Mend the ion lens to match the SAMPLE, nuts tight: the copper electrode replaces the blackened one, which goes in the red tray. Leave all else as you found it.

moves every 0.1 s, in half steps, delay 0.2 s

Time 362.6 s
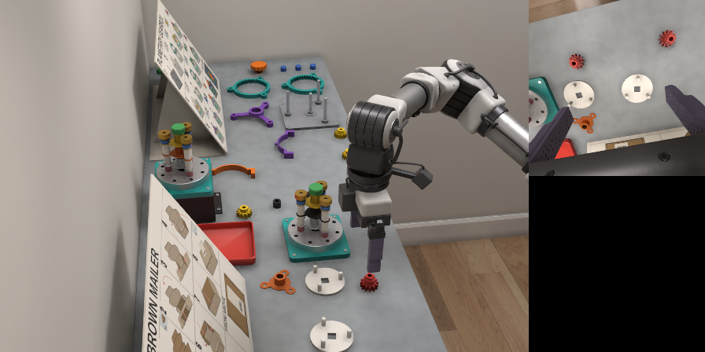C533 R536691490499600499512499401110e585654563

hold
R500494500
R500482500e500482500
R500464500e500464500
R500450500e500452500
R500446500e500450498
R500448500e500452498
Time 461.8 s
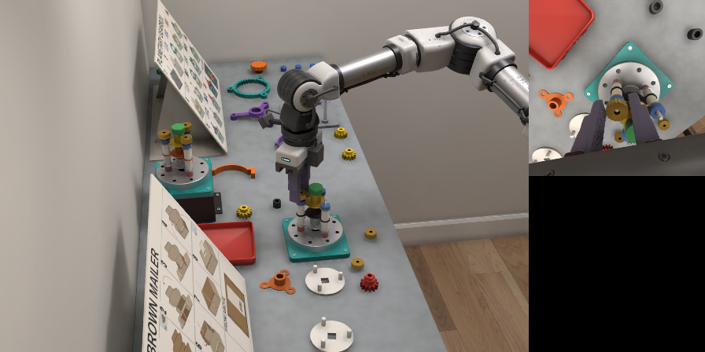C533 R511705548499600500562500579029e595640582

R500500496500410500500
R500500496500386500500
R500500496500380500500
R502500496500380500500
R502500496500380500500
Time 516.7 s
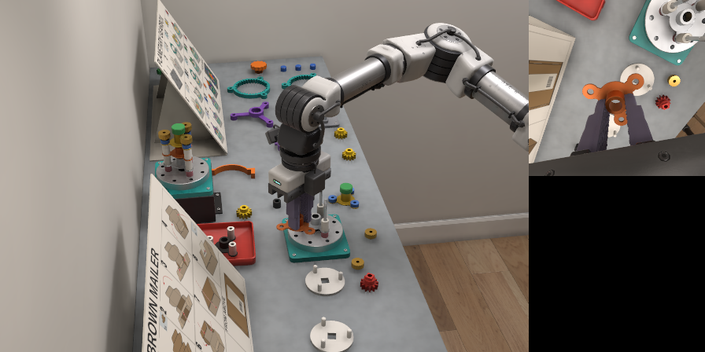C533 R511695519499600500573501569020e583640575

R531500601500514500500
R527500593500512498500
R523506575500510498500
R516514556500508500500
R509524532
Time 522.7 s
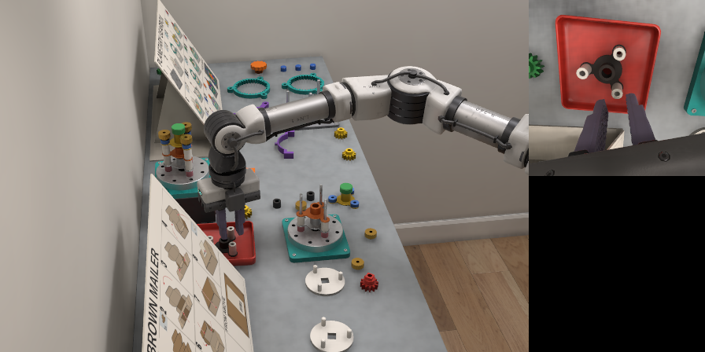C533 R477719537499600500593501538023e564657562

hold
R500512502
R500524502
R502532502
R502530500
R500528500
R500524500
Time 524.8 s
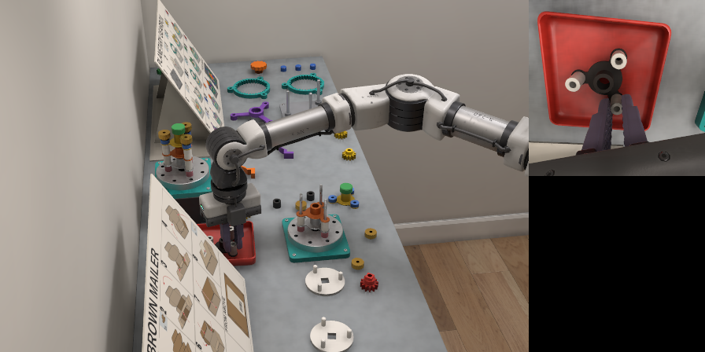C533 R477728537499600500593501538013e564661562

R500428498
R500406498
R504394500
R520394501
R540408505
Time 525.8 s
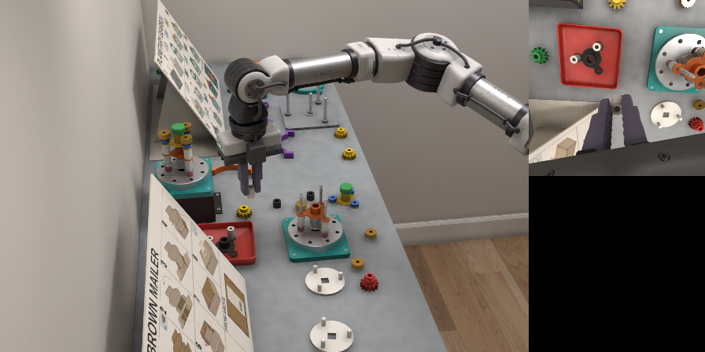C533 R492693539498600500593501538013e580640573

R612504512
R594506509
R572510508
R542522505500500498500
R520528501
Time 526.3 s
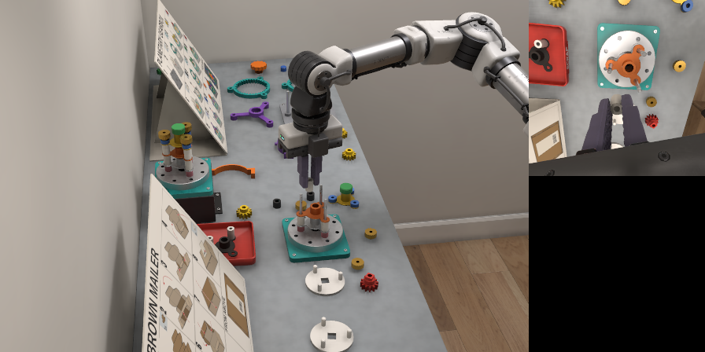C533 R519693542498600500593501538013e601639584

R506522500
hold
hold
hold
R502504500
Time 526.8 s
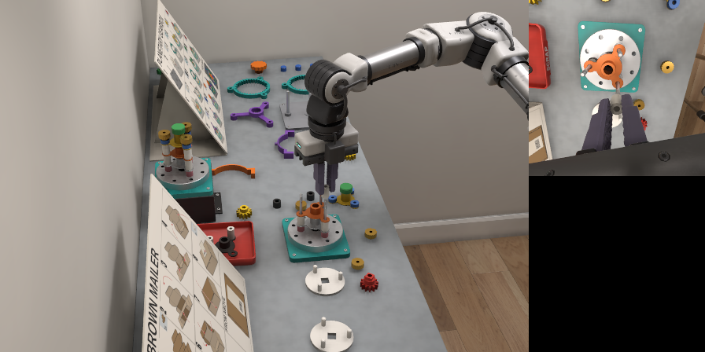C533 R523698542499600500593501538013e603640585

R502506502
R502508502
R500508502
R500510500
R500510500
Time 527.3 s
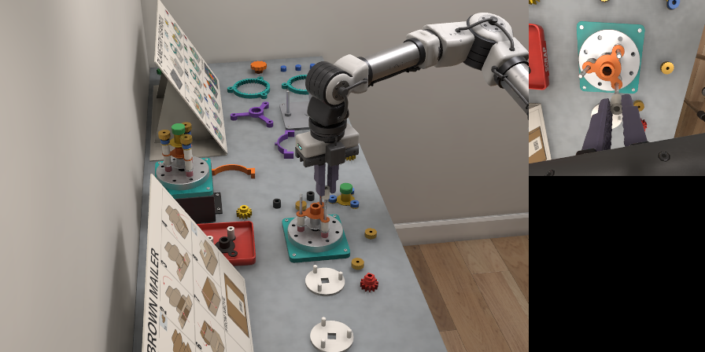C533 R523699542499600500593501538013e603641586

R500512500
R500512500
hold
hold
hold
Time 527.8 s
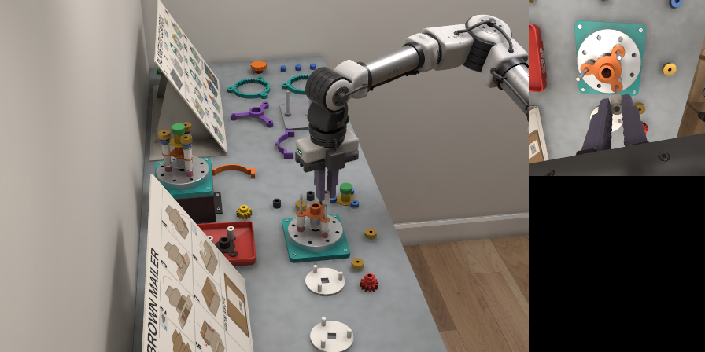C533 R523702542499600500593501538013e603642586

R500510502
R500520502
R500532500
R500536498
R500534500
R500526500
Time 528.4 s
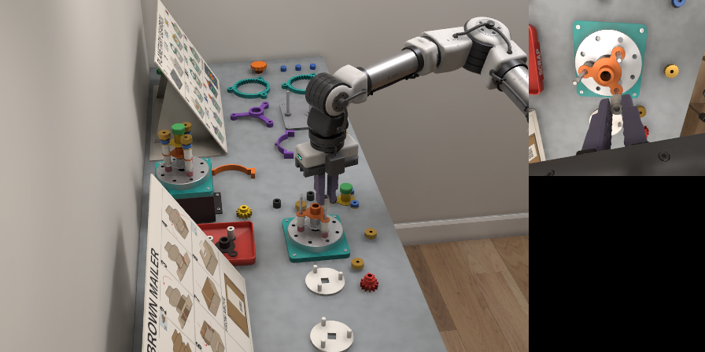C533 R523706542499600500593501538013e603644587

R500518500
R500512500500500500510
R500506500
hold
hold
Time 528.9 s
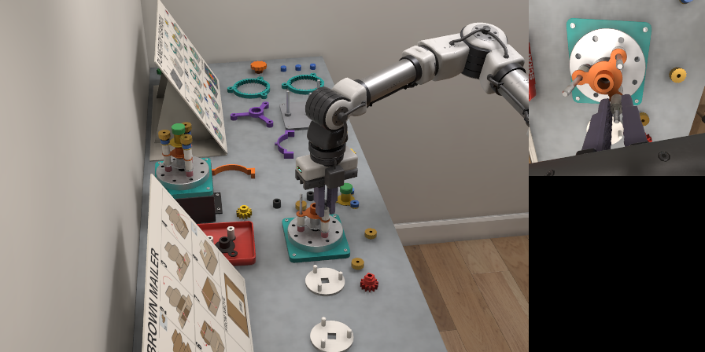C533 R523712543499600500593501538013e602646587

hold
hold
R502486500
R500472500
R500458500
R498452500e500486496
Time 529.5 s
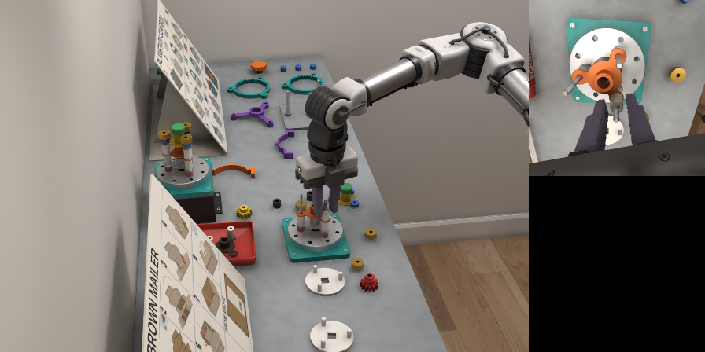C533 R523709542499600500593501538023e603645587

R492448502500502500500
R480454503498504500500
R458470505500508500500
R434488510500512500500
R410498515500518500500
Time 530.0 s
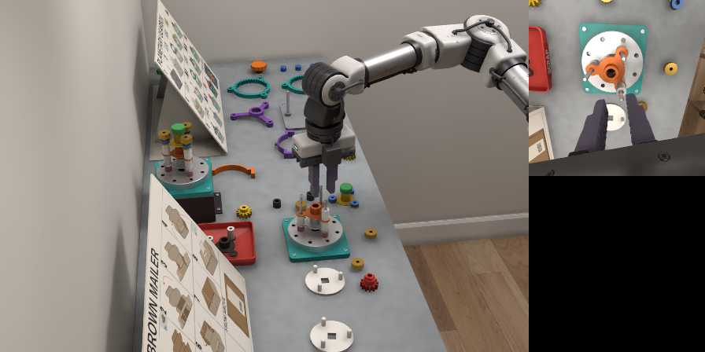C533 R519698543499600500594501535023e600641585

R397500517500522500500
R386500516500522500500
R384502516500522500500
R388506516502522502500
R398516515502522502500
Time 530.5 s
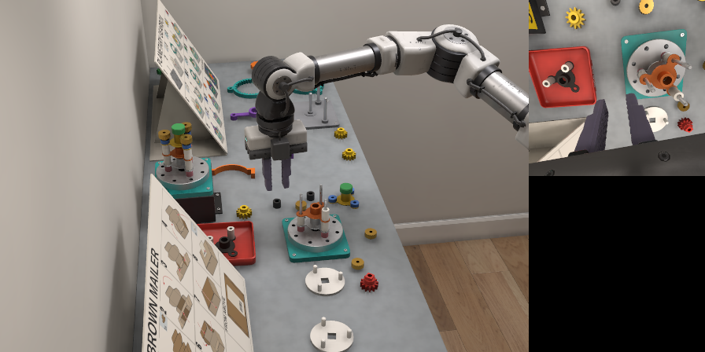C533 R494698547500600499598500518023e580643574

R420538513502516502500
R442560510500512502500
R468578507
R486584504
R496570500
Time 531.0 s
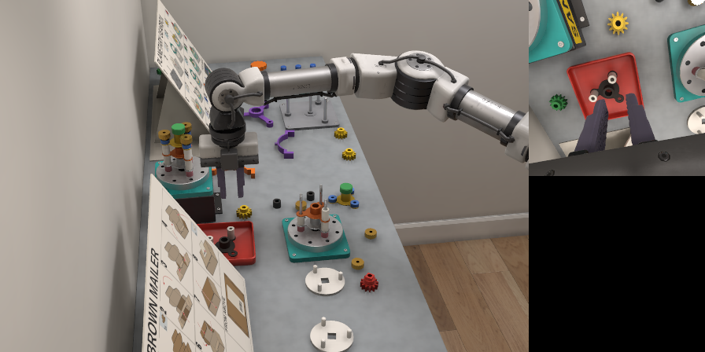C533 R476709550500600499600500505023e566652562

R500548500
R500522500
hold
hold
hold
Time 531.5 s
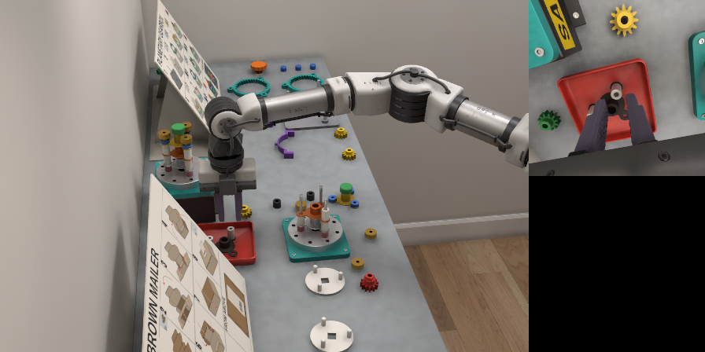C533 R475719550499600500600501505023e565657563

R500512500
R500524500
R500532500
R500532500
R500530500
R500526500
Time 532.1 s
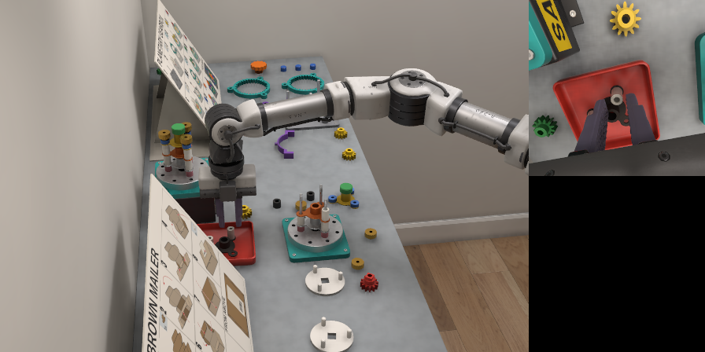C533 R475725550499600500600501505023e565659563

R500516500
hold
hold
R500498500502500500477
hold
R500500500500500500500
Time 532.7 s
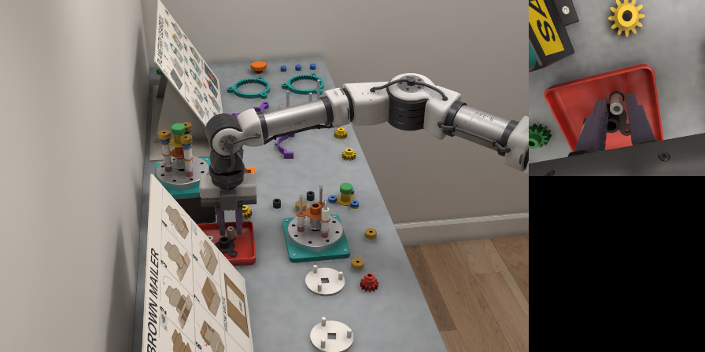C533 R475728550499600500600501505023e565661563

hold
hold
R500500500
hold
hold
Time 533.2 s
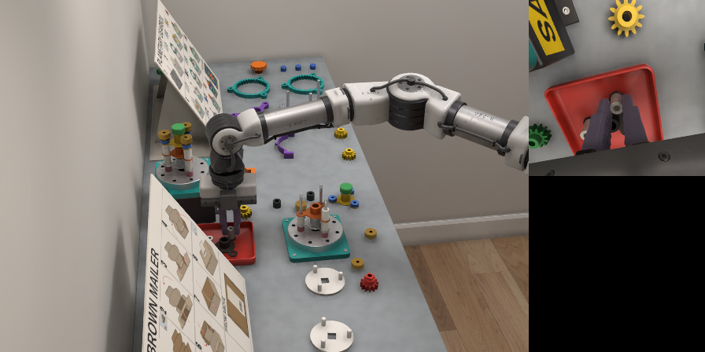C533 R475728550499600500600501505014e565661563

R500486500
R500470500
R500446500
R500428500
R500406500
R504394500
R520394501
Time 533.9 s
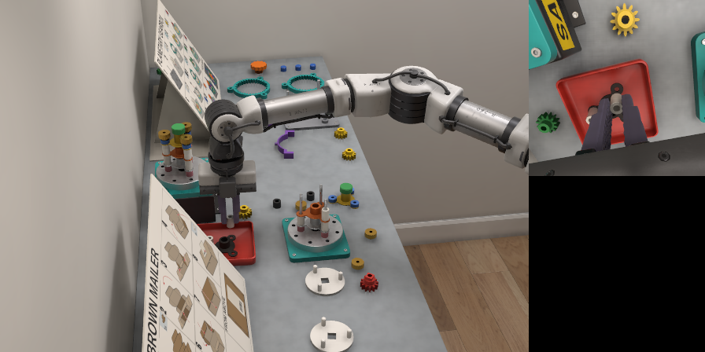C533 R475716550499600500600501505014e566654563

R542408505
R572436508
R594462511
R610484512e594480571
R617496514
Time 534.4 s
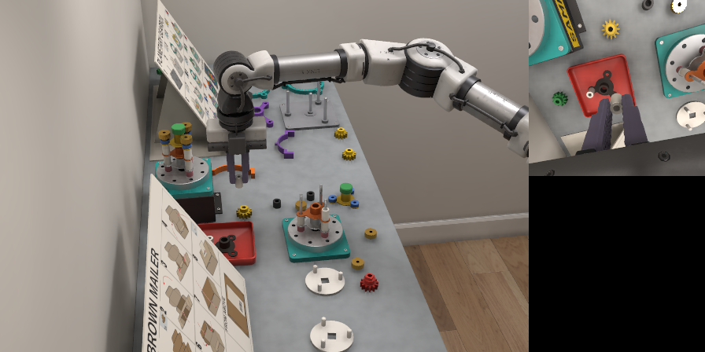C533 R486694551499600501600501505014e577641571

R617502514
R612502512
R594506509
R572512508
R544522505
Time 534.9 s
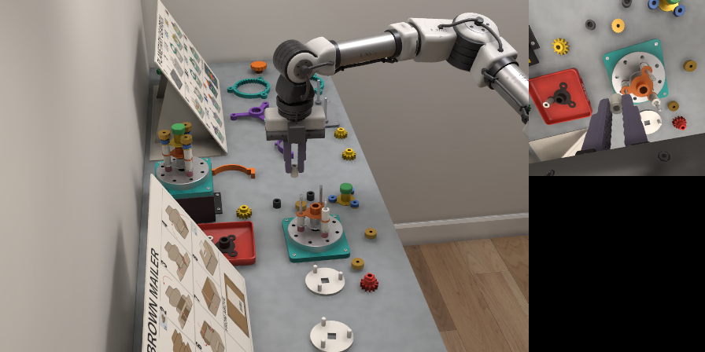C533 R514693554498600501600501505014e602638584

R522528503
R506522502
hold
hold
hold
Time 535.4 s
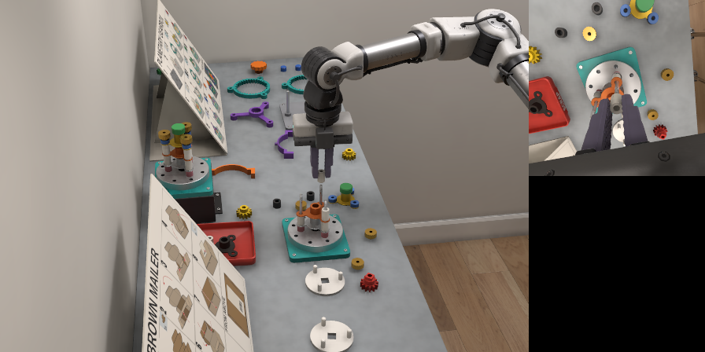C533 R522698555499600500600501505014e607639587

R500504500
R500508500
R500512500
R500514500
R500514500
R500514500
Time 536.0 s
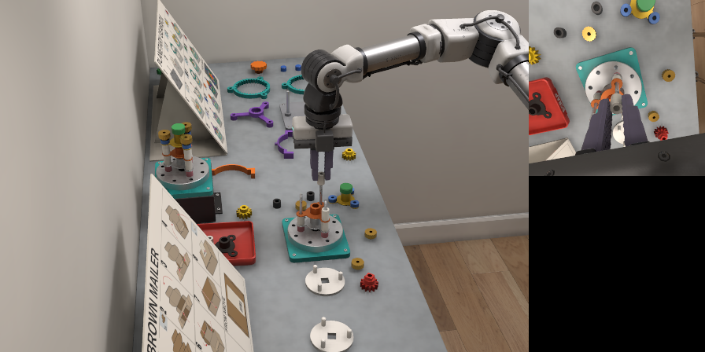C533 R522699555499600500600501505014e607640587

R500510500
hold
hold
hold
R500508502
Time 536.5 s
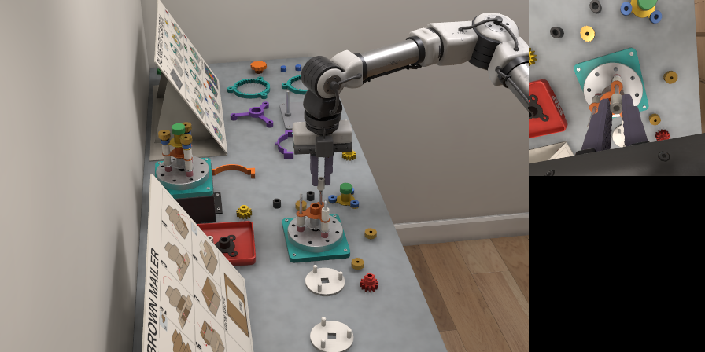C533 R522702555499600500600501505014e607641587

R500520502
R500532500
R500536500
R502534500
R502526500
R500518500
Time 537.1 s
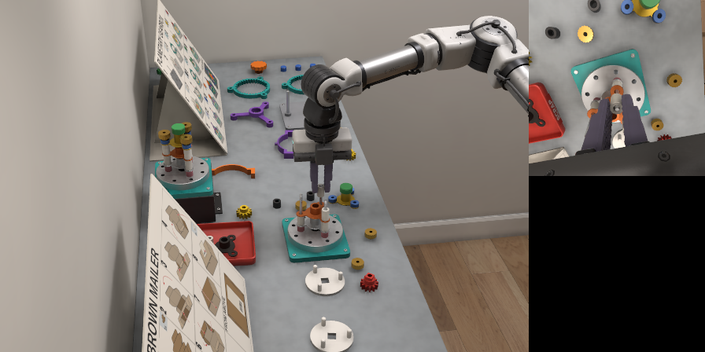C533 R522708555499600500600501505014e607644588

R500512500500500500510
R500506500500500500509
R500502500
hold
hold
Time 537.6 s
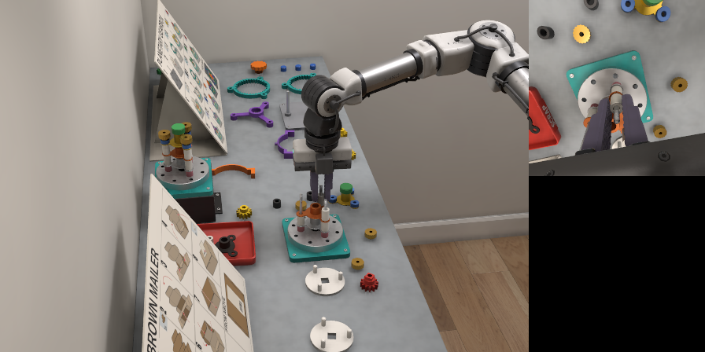C533 R522712555499600500600501505024e607645588

hold
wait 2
R500486500
R500472500
R500460500
R500454500500500498500
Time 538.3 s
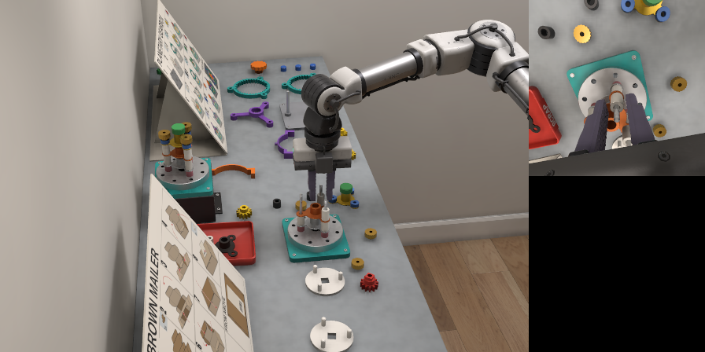C533 R522709555499600500600501505023e607644588

R496450498e496484494
R490454496500504500500
R478468495500512500500
R466484493500520500500
R450496488500526500500
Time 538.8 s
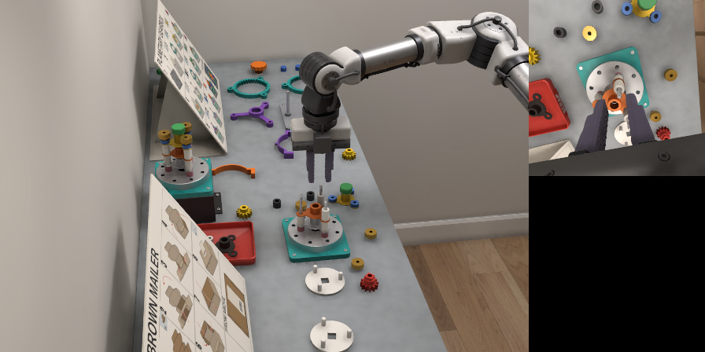C533 R520698555499600500600501502023e605640586

R440500486500532500500
R431500484500536500500
R427500484502538500500
R427500482502538502500
R427500482500538502500
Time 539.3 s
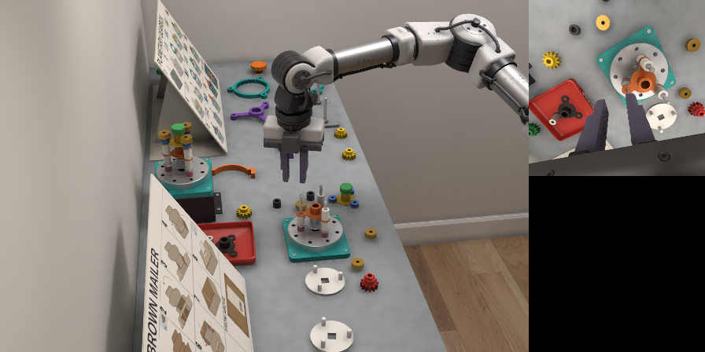C533 R505698551500600500597500474023e591639579

R427500484500538502500
R425500484500538500500
R425500482500538500500
R427500482500540502500
R427500482502540502500
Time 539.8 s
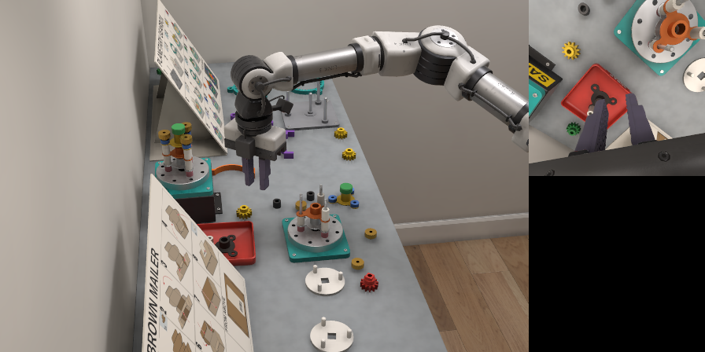C533 R486698547500600500583500444023e574641568

R427502482502538502500
R431508484500534500500
R442520488500530500500
R456542491500522502500
R470564493502516502500
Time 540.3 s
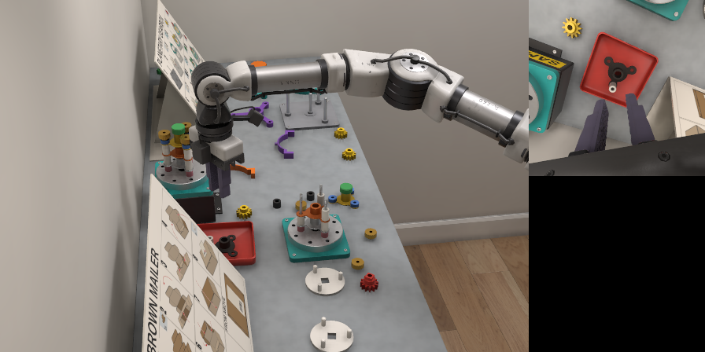C533 R469699543500600500561499421023e559646551

R484578497
R494578498
R500562502
R500542502
R500520500
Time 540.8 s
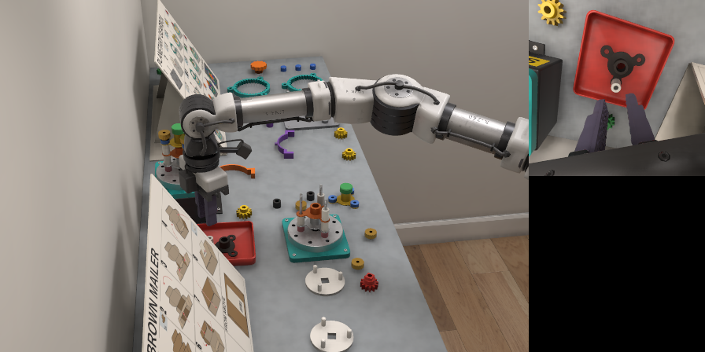C533 R465717542500600500555500416023e555655548

hold
hold
hold
R500512500498502500500
R500524502
R500532502
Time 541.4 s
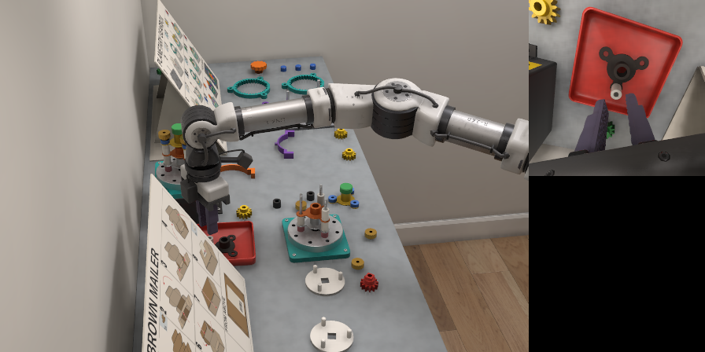C533 R465720542500600500555500416023e555657549

R500530502
R500528500
R500526500
R500516500
hold
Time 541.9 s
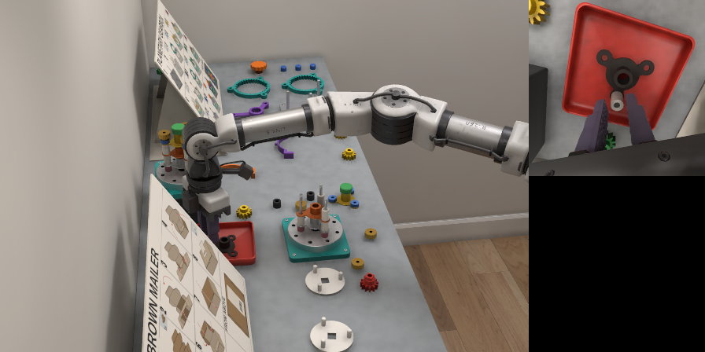C533 R465727542500600500554500416023e555661549

hold
R500498500500500500477
hold
hold
hold
hold
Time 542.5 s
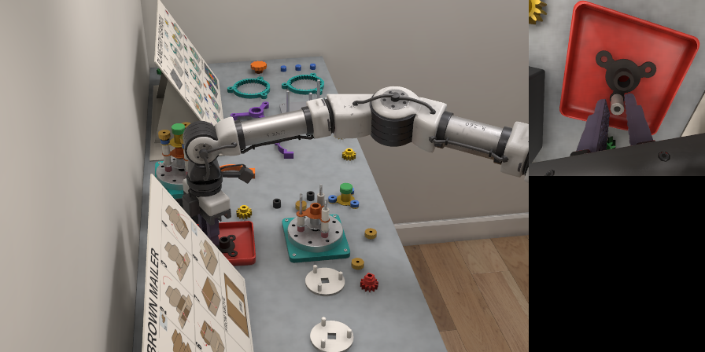C533 R465728542500600500554500416014e555661549

hold
R500488500
R500470500500500502500
R500448500
R500432500
R500412500
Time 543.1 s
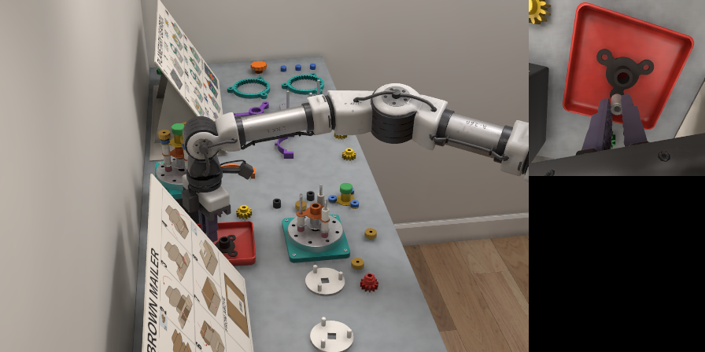C533 R465723542499600500554501416013e556658550

R500398500500498500500
R504396500500494500500
R510408500500488498500
R516432501500478498500
R522456501502470500500
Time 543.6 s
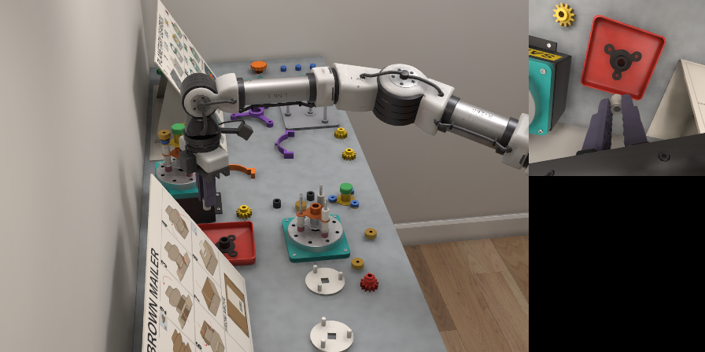C533 R466699542499600500558500418013e557647547

R526480505502464500500
R528494503500462500500
R530500503498460500500
R530500503500460500500
R530500505500460498500
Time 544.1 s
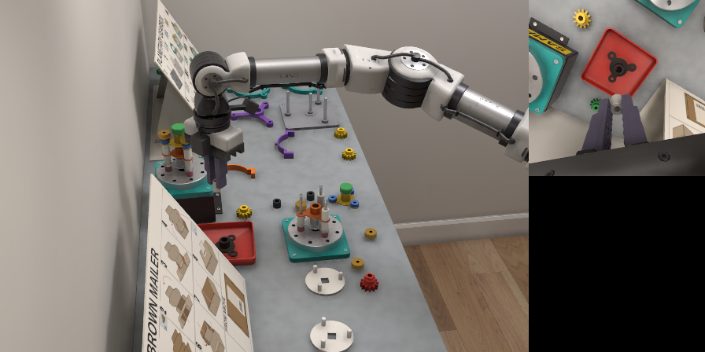C533 R472693543499600500580501440013e563642554

R528502503500460498500
R528502503500462500500
R528500503500462500500
R530500505500460500500
R530500503500460500500
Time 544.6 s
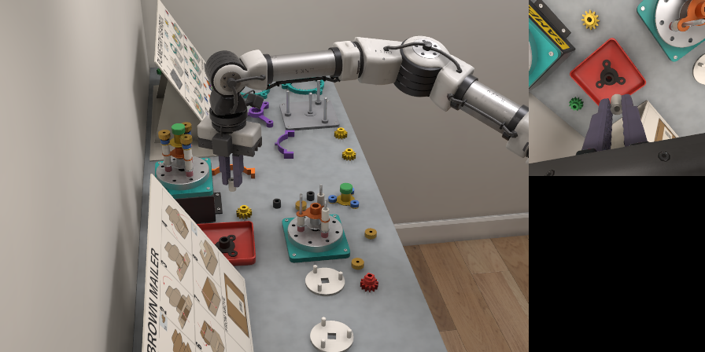C533 R480693544499600500595501470013e569641562

R530500503500460500500
R528500503500460498500
R528500503500460498500
R528502503500462500500
R530500505500462500500
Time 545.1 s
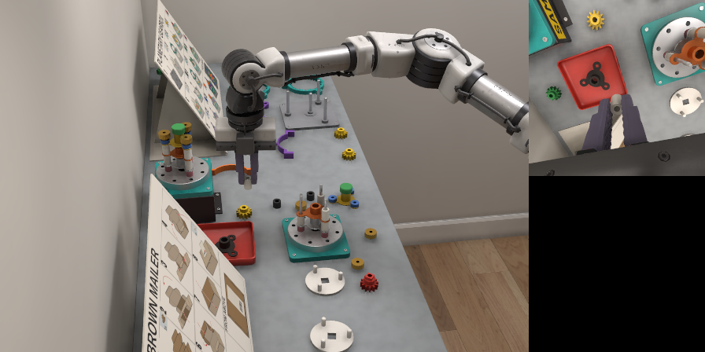C533 R487693545499600500600501506013e575640568

R530500503500460500500
R530500501500460498500
R530502503500460498500
R528500503498460500500
R528500503498460500500e523510521
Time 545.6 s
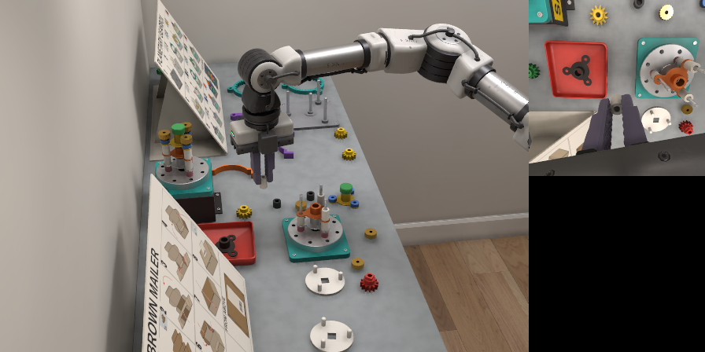C533 R494693545499600500592500539013e581640573

R528500503500462500500e523510519
R530500503500462500500
R530500505500460500500
R530500503500460498500
R528500503500460498500
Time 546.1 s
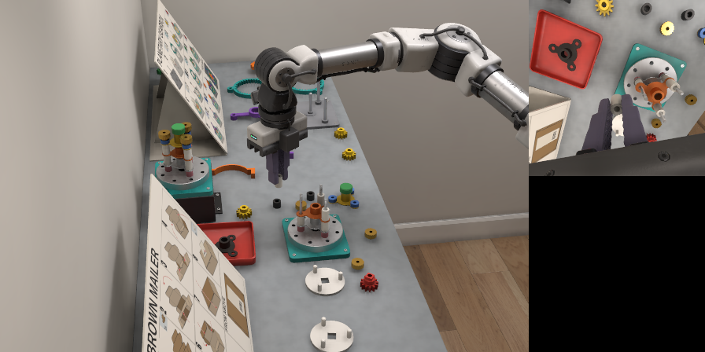C533 R502693546499600500573501568013e587642578

R528500503500462500500
R528500505500462500500
R526500503500464500500
R522506501500470500500
R516512501500478500500
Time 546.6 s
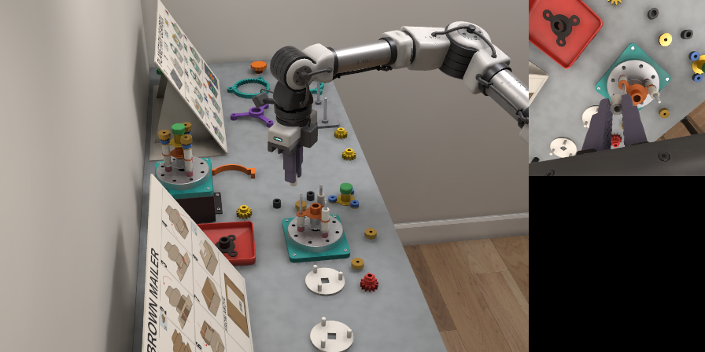C533 R509693547499600500546500589013e593643582

R510520502500486500500
R504526500
R502520500
hold
R500500500500500500500
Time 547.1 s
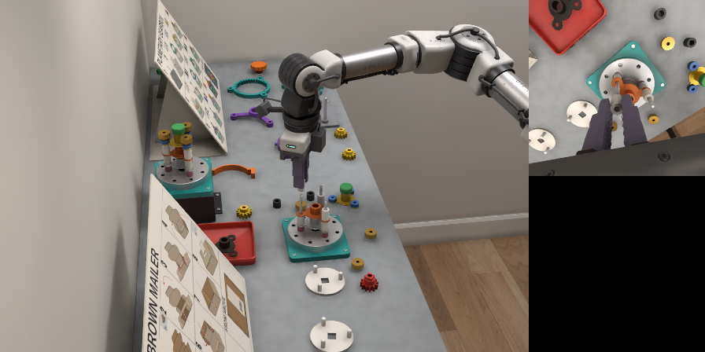C533 R511698547499600500535500594013e595646584

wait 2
R498504500
R498508500
R498512500
R500512500
R500514500
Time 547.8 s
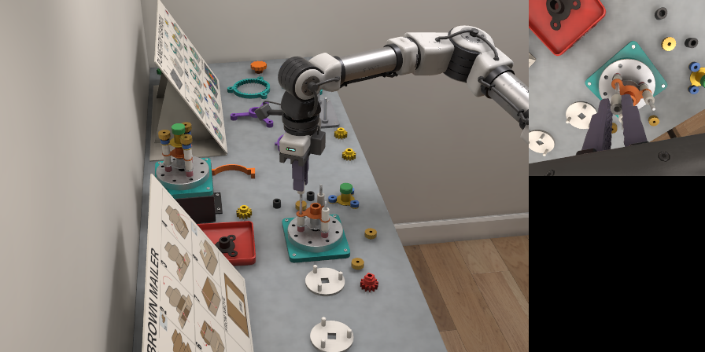C533 R511699548499600500535500594013e595646584

R500514500
R500512500
hold
hold
hold
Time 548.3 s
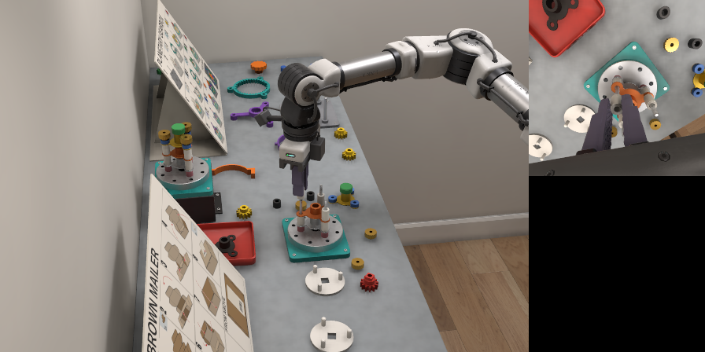C533 R511702548499600500535500594013e595647584

R500508500
R500520500
R500532500
R500538500
R500534500
R500526500
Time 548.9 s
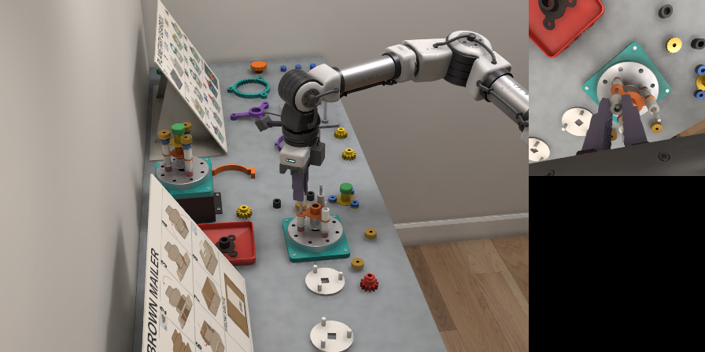C533 R511706548499600500535500594013e594650585

R500516500
R500512500500500500510
hold
hold
R500504500
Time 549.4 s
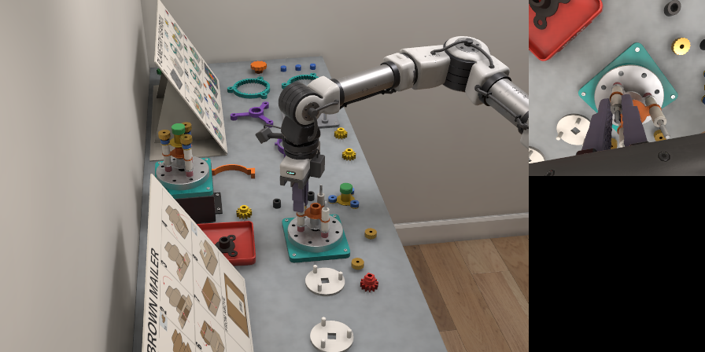C533 R511711548499600500535500594013e594652585

hold
hold
hold
hold
R500486500
R500472500
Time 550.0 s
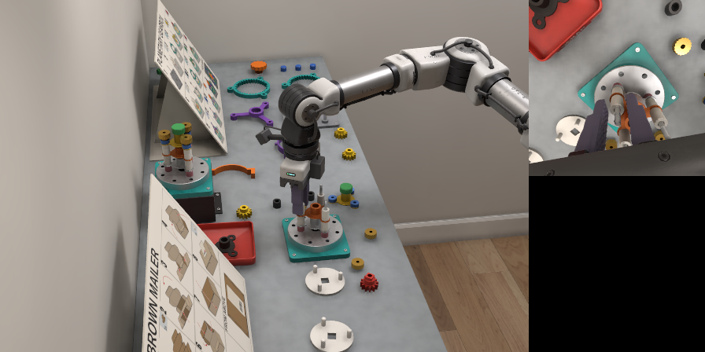C533 R511712548499600500535500594023e594652585

R500458500
R500452500500500500515
R500450502500498500500
R502454504500494500500
R508468510500486500500
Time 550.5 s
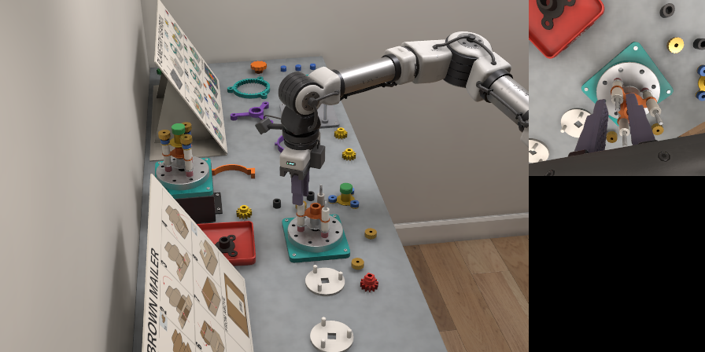C533 R511703548499600500535500594023e595647584

R513484518500480500500
R519494523500472500500
R521498527500466500500
R523500531500462500500
R523502533500462498500
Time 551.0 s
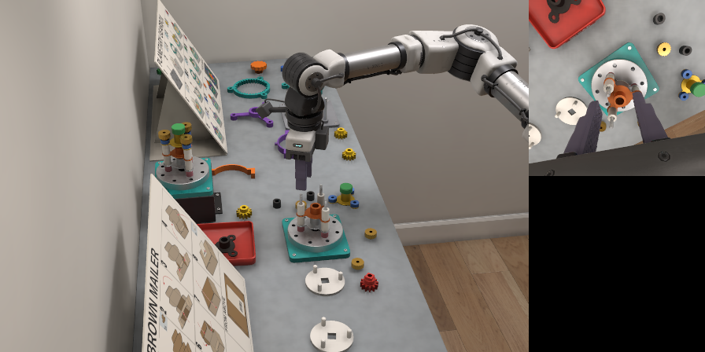C533 R514698551499600500519500598038e599646586

R525500531500462498500
R525500529500460500500
R525500531500460500500
R523502531500462500500
R523500531500462500500
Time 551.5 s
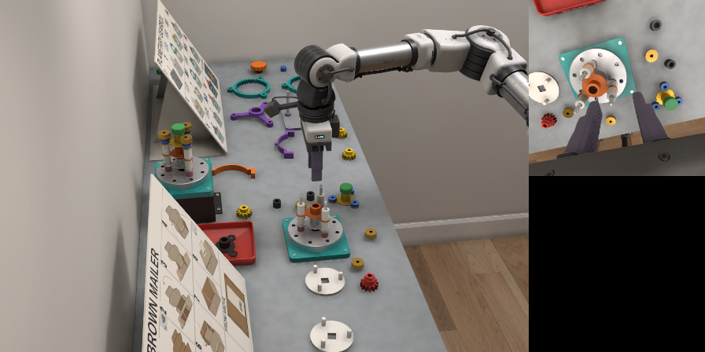C533 R520698559499600500485500599038e607649589

R523500531500462500500
R525500531500462500500
R525500531500462500500
R523500531500460500500
R523500533500460500500
